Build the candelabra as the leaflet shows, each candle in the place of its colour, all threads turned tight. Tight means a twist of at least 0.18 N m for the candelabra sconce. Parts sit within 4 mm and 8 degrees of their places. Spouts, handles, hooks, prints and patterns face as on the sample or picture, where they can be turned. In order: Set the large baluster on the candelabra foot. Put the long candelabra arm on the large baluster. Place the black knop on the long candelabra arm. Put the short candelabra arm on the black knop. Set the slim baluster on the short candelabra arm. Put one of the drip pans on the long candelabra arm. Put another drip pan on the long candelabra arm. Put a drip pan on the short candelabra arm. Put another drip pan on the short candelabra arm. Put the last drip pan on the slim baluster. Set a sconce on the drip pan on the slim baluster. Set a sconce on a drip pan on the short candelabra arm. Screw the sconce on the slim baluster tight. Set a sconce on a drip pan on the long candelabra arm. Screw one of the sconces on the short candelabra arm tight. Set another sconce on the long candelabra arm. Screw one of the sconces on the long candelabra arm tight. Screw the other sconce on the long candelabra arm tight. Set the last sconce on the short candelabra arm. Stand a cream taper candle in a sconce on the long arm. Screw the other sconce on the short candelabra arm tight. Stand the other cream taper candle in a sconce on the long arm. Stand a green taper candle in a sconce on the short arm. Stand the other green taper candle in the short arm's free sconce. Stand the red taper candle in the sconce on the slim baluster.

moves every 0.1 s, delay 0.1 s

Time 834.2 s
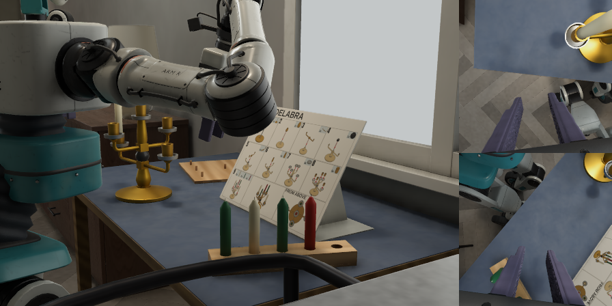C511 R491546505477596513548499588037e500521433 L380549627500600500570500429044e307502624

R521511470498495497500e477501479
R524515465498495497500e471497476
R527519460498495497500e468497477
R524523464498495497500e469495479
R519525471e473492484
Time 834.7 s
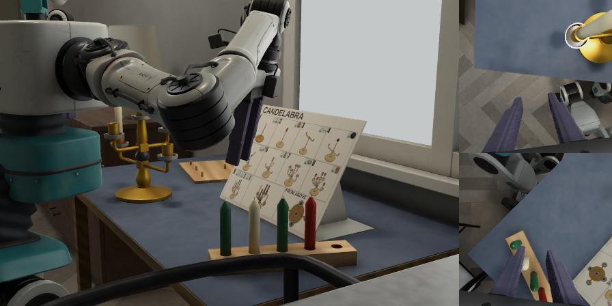C511 R503555485480598509539500592037e484520420 L380549627500600500570500429044e307501624

R512522483499499498500e481489489
R506517492e488488493
R502509497
hold
R500501501
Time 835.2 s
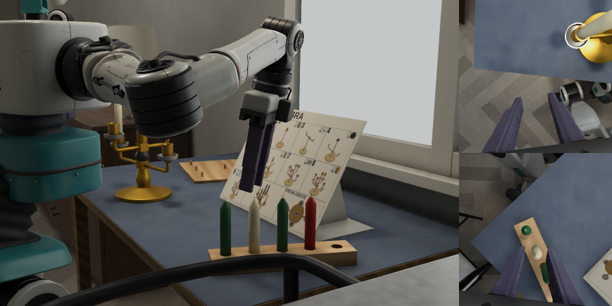C511 R507563480482598508538500592037e478516416 L380549627500600500570500429044e307501624

hold
R500501501
R501506502e501493501
R502513503e500488500
R502521502
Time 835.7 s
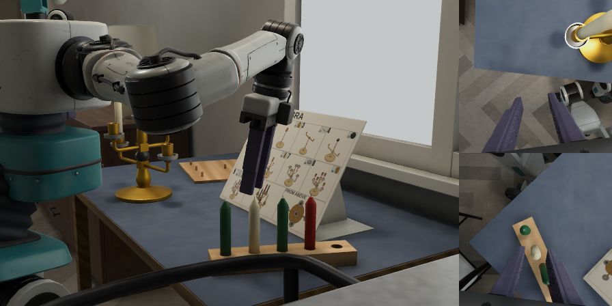C511 R507566481482598507538500592037e478514416 L380549627500600500570500429044e307501624

R501525501500500500500
R500526500
R500525500
R500520500
R500515500500500500463
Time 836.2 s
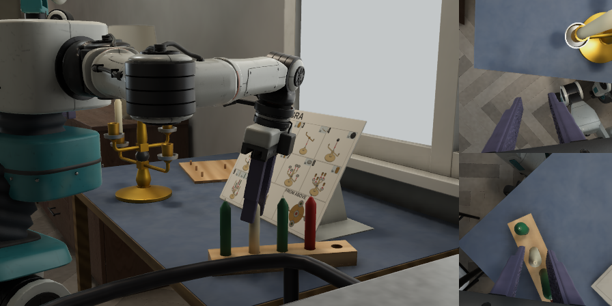C511 R508579482482598507538500592037e477512415 L380549627500600500570500429044e307501624

R500510500
R501506500
hold
hold
R500500500
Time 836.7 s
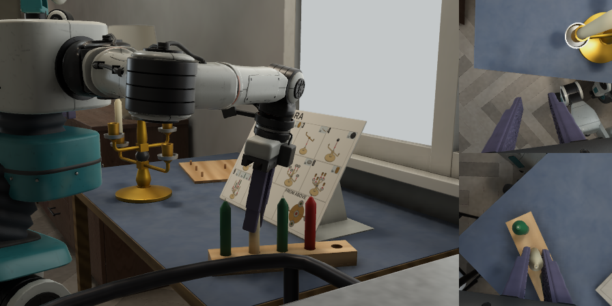C511 R508582481481598507538500592019e477512415 L380549627500600500570500429044e307501624

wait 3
R500492500
R500484500e499503499
R499477500e500504500
R499472501e502501500
R497469507e507499502
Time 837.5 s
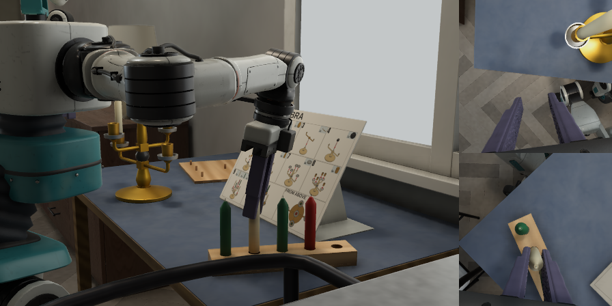C511 R508572482482598508538500592019e477513415 L380549627500600500570500429044e308502624

R492468514500501500500e512495506
R487467525500503500500e520489509
R482469534500505501500
R480471540500506501500
R479473542501506501500
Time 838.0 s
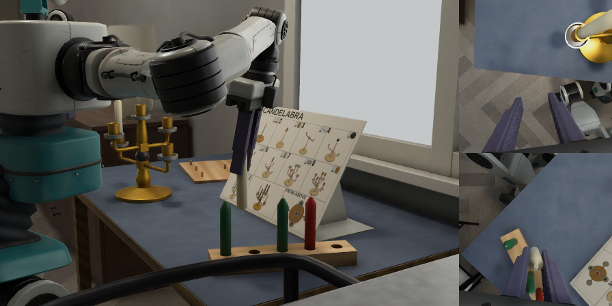C511 R500555497483598508545500590019e489509423 L380549627500600500570500429044e307502624

R478476543501507501500
R478478544501508501500
R478480545500508501500
R478481546500508501500
R477483546501509500500e531491555
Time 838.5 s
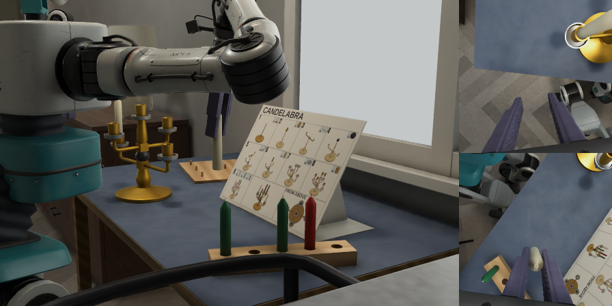C511 R488543521484598510557501582019e512507447 L380549627500600500570500429044e307501624

R477484546501509500500
R477484546501508500500
R477486547501508501500
R477487547501508501500
R476489547501508500500
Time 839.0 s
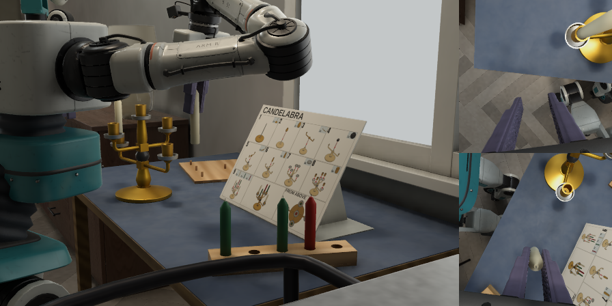C511 R475534547485598513569501572019e521500481 L380549627500600500570500429044e308501624

R476491547501508500500
R476492548501507500500e492483551
R477496547501506500500
R478501545501505500500
R481508539501504500500
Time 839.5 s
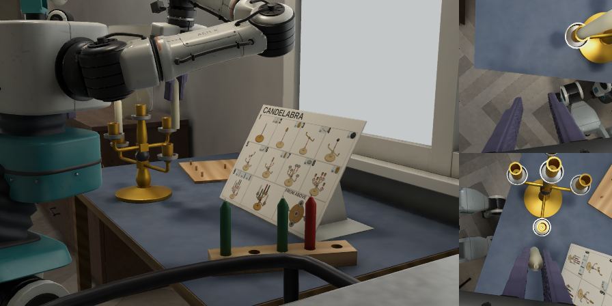C511 R461531573488598514578501563019e516492510 L380549627500600500570500429044e308501624

R486513530501503500500
R492515518
R497515507
R499510502
hold
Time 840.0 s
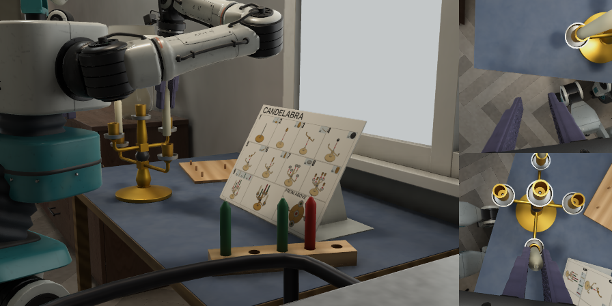C511 R457538582488598515579500561019e513494518 L380549627500600500570500429044e307501624

hold
hold
R500501499
R500503499
R501504500
R501505500
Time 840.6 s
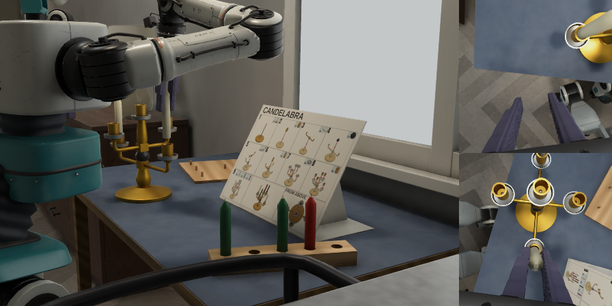C511 R457540581488598515579500561019e514495518 L380549627500600500570500429044e307501624

R500505500
R500505500
R500505500
R500505499
R500506499
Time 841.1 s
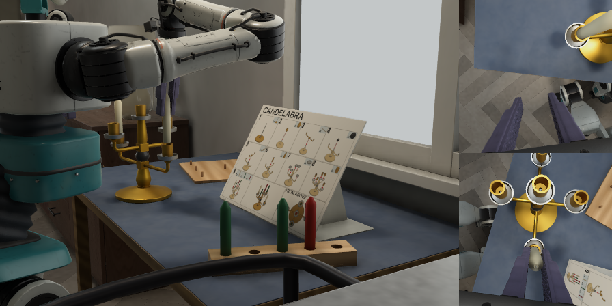C511 R457542581488598515579500561019e514496518 L380549627500600500570500429044e307501624

R500506500
R500505500
R500504500
R500506500
R500507500
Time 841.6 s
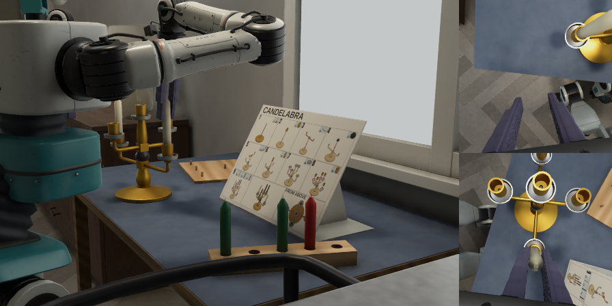C511 R457545581488598516579500561019e515497518 L380549627500600500570500429044e307501624

R500508500
R500509500
R500509500
R500509500
R500509500
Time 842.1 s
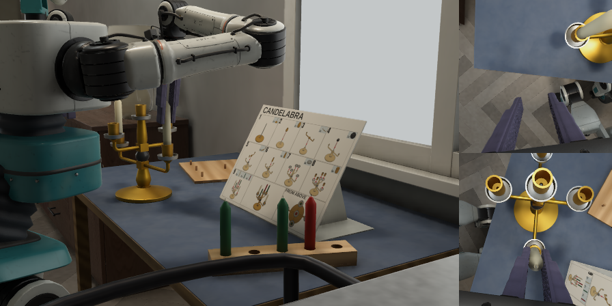C511 R457548581488598516579500561019e515499518 L380549627500600500570500429044e307501624

R500508500
R500508500
R500509500
R500509500
hold
hold
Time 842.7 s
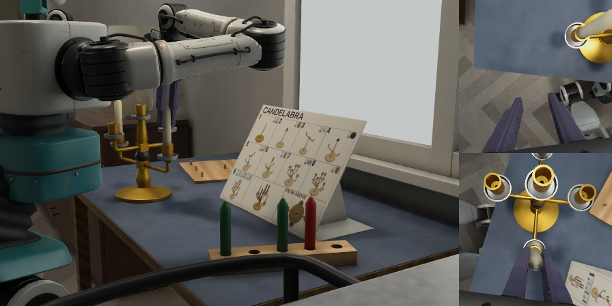C511 R457549581488598516579500561019e515500517 L380549627500600500570500429044e307501624

R500500500
hold
hold
hold
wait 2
R500501500500500500517
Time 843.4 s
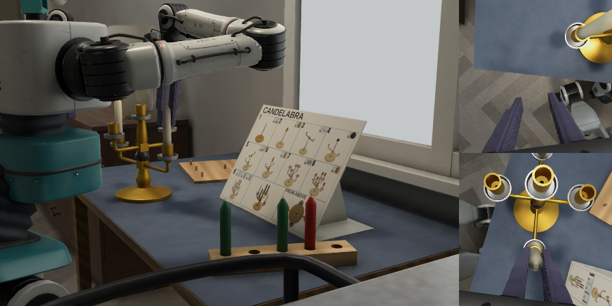C511 R457549581488598516579500561019e515500518 L380549627500600500570500429044e307501624

hold
hold
R500500500
R500493500
R500482500
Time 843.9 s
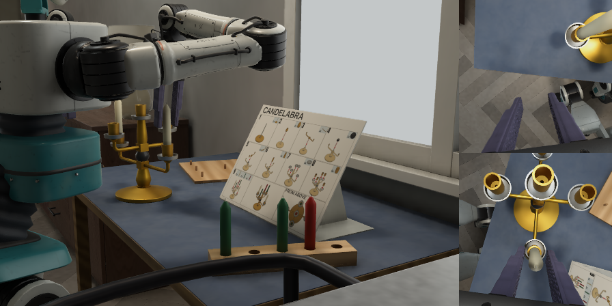C511 R457548581488598516579500561036e515499518 L380549627500600500570500429044e307501624

R500473500
R499466500
R501466496
R503472490
R507479480501499501500
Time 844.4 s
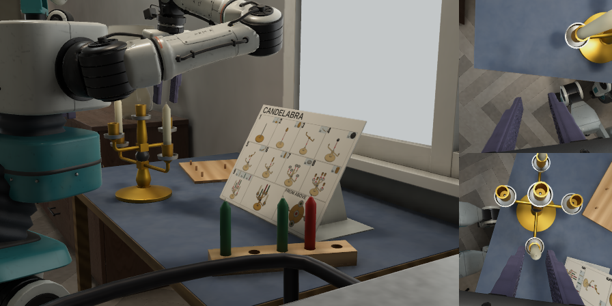C511 R458531579488598516579500561036e513491517 L380549627500600500570500429044e307501624

R512485468502497502500
R516492458503495502500
R517498453503494503500
R517502451503493503500
R517505451503492504500e506517436
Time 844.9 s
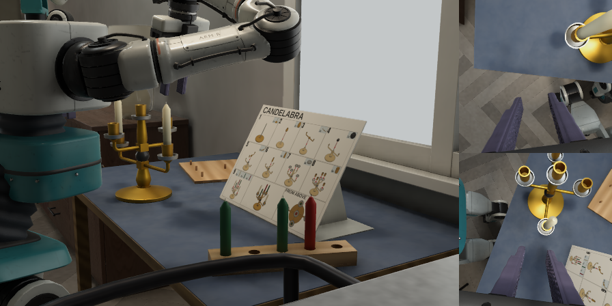C511 R466527557482596521573499568036e521497492 L380549627500600500570500429044e307501624

R516508451503492504500e499517432
R516510451503492504500
R516511452503492505500
R516512452503491505500
R516513452503491505500
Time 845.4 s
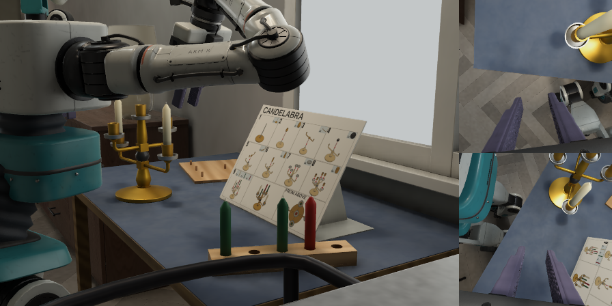C511 R475533530470592524562499579036e514506451 L380549627500600500570500429044e307501624

R515514452503492505500
R515516453503492505500e452504445
R516518453502491505500e455504458
R516519453502492504500e458504468
R516520454502492504500e463505474
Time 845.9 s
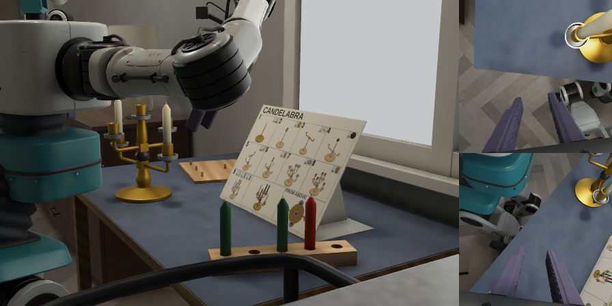C511 R483542504457587525549500587036e488509421 L380549627500600500570500429044e307502624

R515523455502493504500e468503482
R515526457501493504500e472492486
R514528462500494503500e476481489
R511530469500496501500e485484495
R508527479500497500500
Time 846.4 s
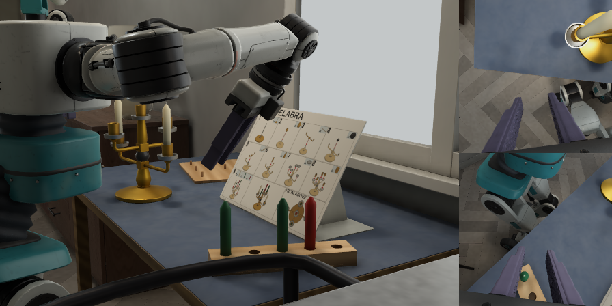C511 R491556482448582523539500592036e473505414 L380549627500600500570500429044e307501624

R505522489
R502514496
R501506499
R500501500
hold
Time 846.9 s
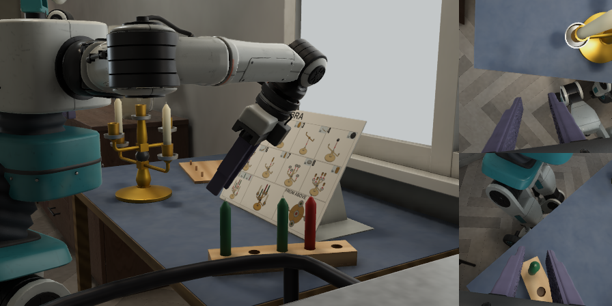C511 R492562479448582522538500592036e472504414 L380549627500600500570500429044e307501624

hold
R501506501
R503514502
R503520502
R501524501
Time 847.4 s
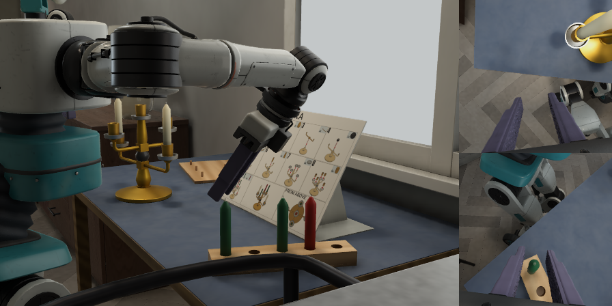C511 R493568480448582522538500592036e474504414 L380549627500600500570500429044e307501624

R500525500
R500524500
R500520500e504504502
R500516500500500500464
R500510500
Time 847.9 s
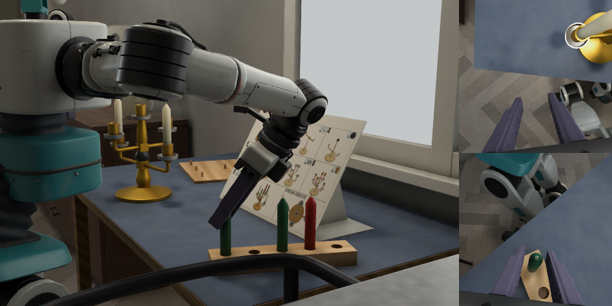C511 R493580480447582522538500593036e476506415 L380549627500600500570500429044e307501624

R500505500
R501502500
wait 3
R500501500
hold
hold
R500493500
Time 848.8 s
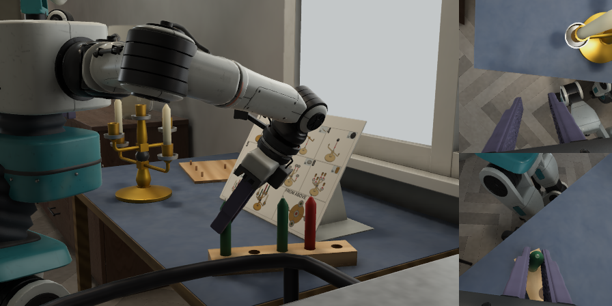C511 R493581480447582522538500593019e476505415 L380549627500600500570500429044e307501624

R500485500
R500477500
R499472501
R495469507e496501498
R491468514
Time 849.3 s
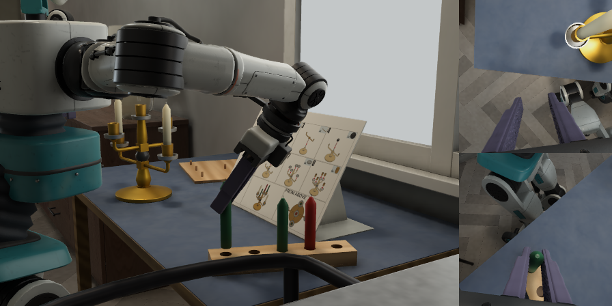C511 R492568481448583522538500592019e474505414 L380549627500600500570500429044e307502624

R485467523500501501500
R479467532500502501500
R476470537500503500500
R475473539501503501500
R474474540501503501500
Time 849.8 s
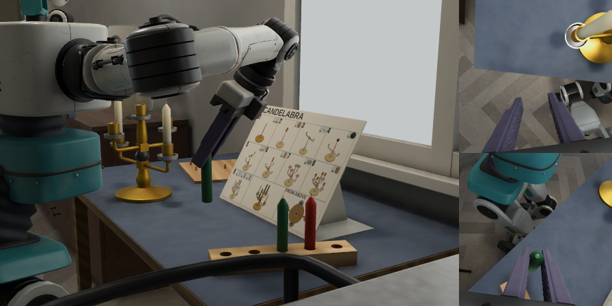C511 R481551498449583523541500591019e480504417 L380549627500600500570500429044e308502624

R474475541501503501500
R473477542501503501500
R473478543501504501500
R473479543501504501500
R473480543501504501500
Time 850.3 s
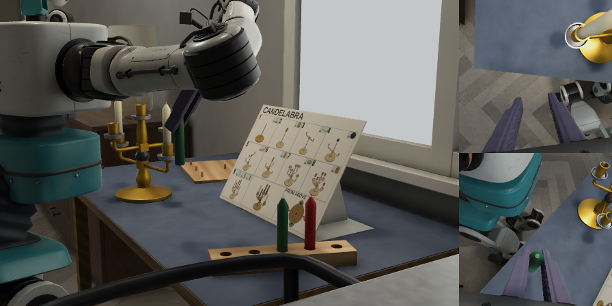C511 R466538521451583526547501588019e501506433 L380549627500600500570500429044e308502624

R473481544501504501500e543506557
R472481544501504501500e538501563
R472482544501504501500
R473483544501504501500
R472484545501504501500
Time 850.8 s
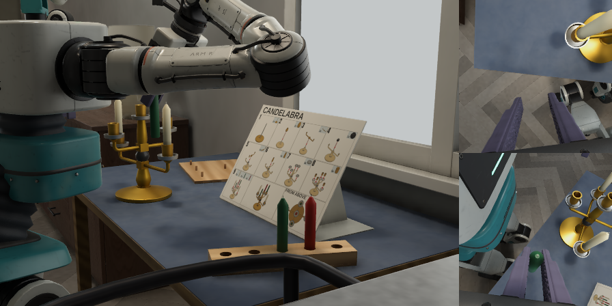C511 R450529545452583529553501585019e521506470 L380549627500600500570500429044e307501624

R472485544501504500500
R472486545501503500500e499480562
R472487545501503501500
R472489545501504501500
R473491546501504500500
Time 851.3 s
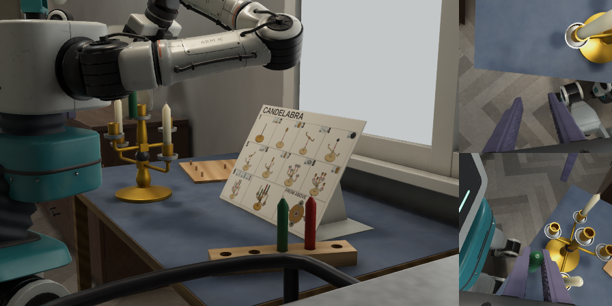C511 R434521569454583532558501582019e519496505 L380549627500600500570500429044e307501624

R473494546501503500500
R473498545
R477504538501502500500
R483510530
R491513519
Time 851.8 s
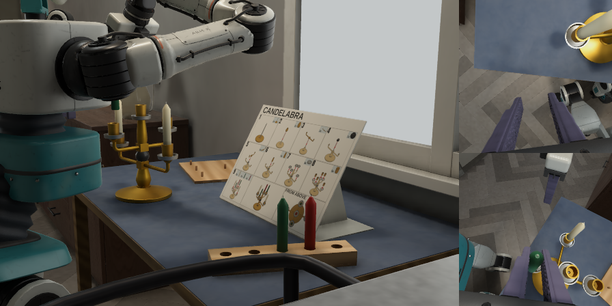C511 R420522590455583533560500580019e508491527 L380549627500600500570500429044e307501624

R497514509
R500509503
hold
hold
hold
R500502500
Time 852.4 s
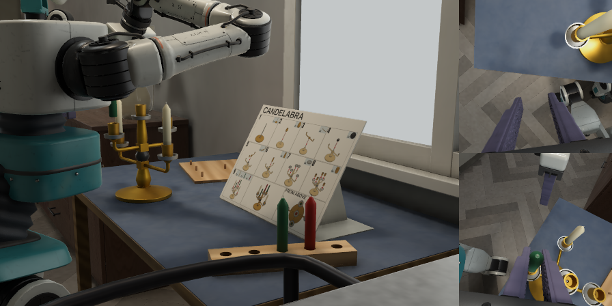C511 R419525592455583534561500580019e508493528 L380549627500600500570500429044e307501624

R500504500
R500505500
R500505500
R500505501
R500505501
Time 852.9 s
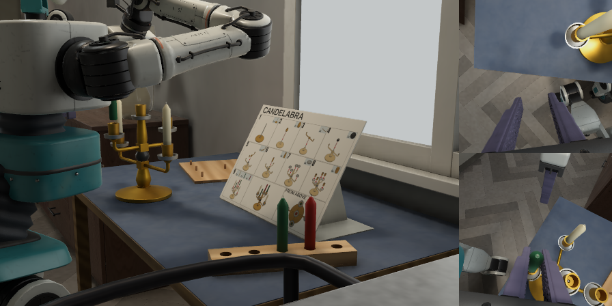C511 R419528592455583534561500579019e508494528 L380549627500600500570500429044e307501624

R500505500
R500506500
R500506500e501499498
R500505500
R500505500
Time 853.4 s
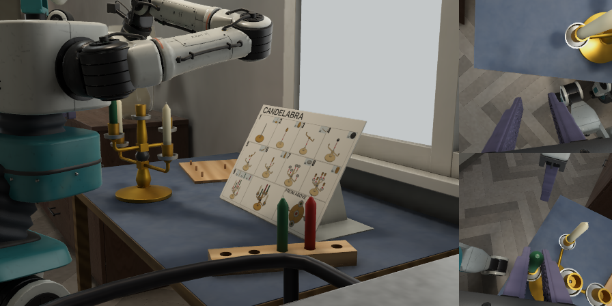C511 R419531592455583534561500579019e509495528 L380549627500600500570500429044e307501624

R500507500
R500508500
R500509500
R501510500
R501510500
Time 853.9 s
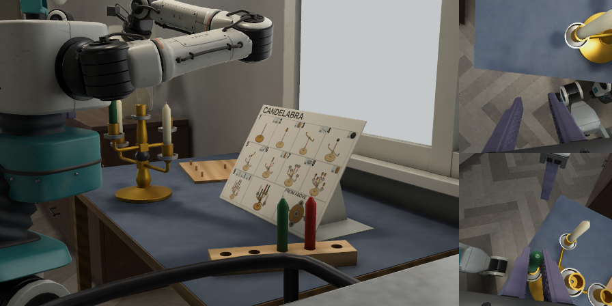C511 R419533592455582535561500580019e509496527 L380549627500600500570500429044e307501624

R500510500
R500510500
R500510500
R501510500
R501510500
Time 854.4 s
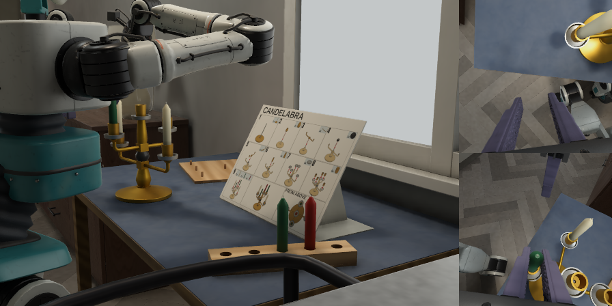C511 R419536592455582535561500580019e509498527 L380549627500600500570500429044e307501624

R500512500
R500513500
R500500501500500500500
hold
hold
hold
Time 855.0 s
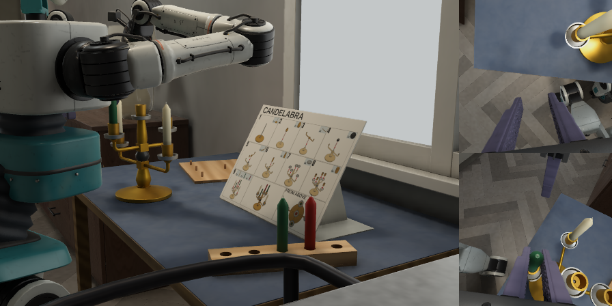C511 R419536592455582534561500580019e509498527 L380549627500600500570500429044e307501624

hold
R500500500500500500500
R500501500500500500518
hold
hold
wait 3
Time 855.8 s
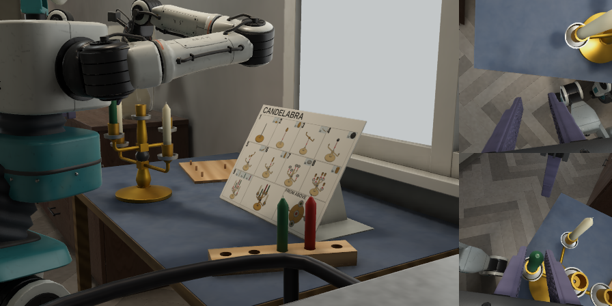C511 R419536592455582534561500579037e509498527 L380549627500600500570500429044e307501624

R502496499
R505487496
R509478493
R512470491
R514467489499500500500
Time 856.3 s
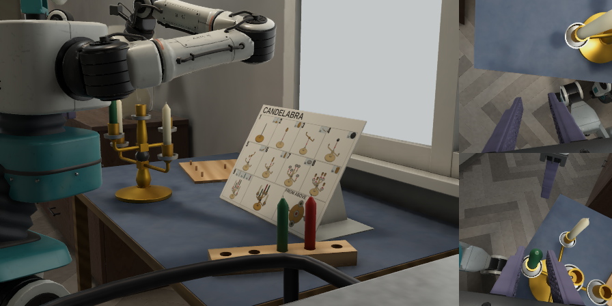C511 R422529590455582535561500579037e511494524 L380549627500600500570500429044e307501624

R514470489
R517478486500501499500
R525488478499504499500
R534496468498508498500
R541502461497513497500
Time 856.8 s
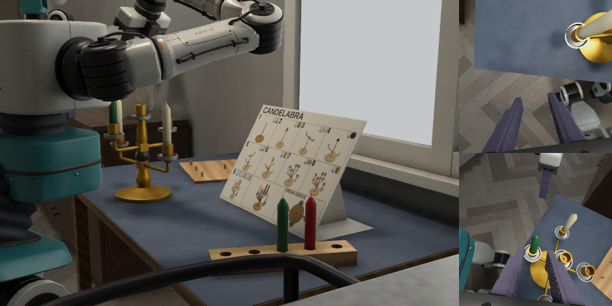C511 R434516581457583536564500576037e516492511 L380549627500600500570500429044e307501624

R543506458495518496500e512498446
R544510456494521495500e508499444
R545512455493523495500e503501445
R545513454492525496500
R544514453491527496500
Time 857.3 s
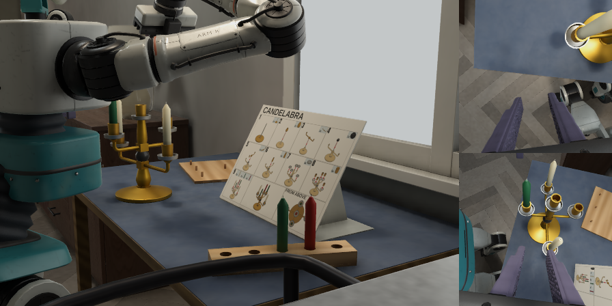C511 R458521557479589540588500547037e520493479 L380549627500600500570500429044e307501624

R544516453490528497500
R543516453490528497500
R542517452489529498500
R542518452489529500500
R541519452490529501500
